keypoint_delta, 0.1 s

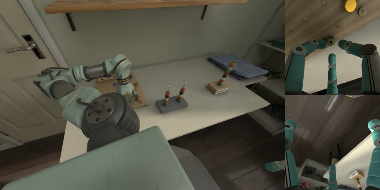R 409 323 50, 0 100 0, -38 0 92, 142, tips 0 -82 147, 71 41 147, -71 41 147. L -92 484 418, 0 100 0, 97 0 24, 29, tips 0 22 146, 19 -12 147, -19 -12 146. Base. Head 67 46. Camera 550, 0 72 70, 100 0 0

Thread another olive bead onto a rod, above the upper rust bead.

R500500500 L496504498495500499503500501t500500500i500501500m499500500 B500500500 E499500
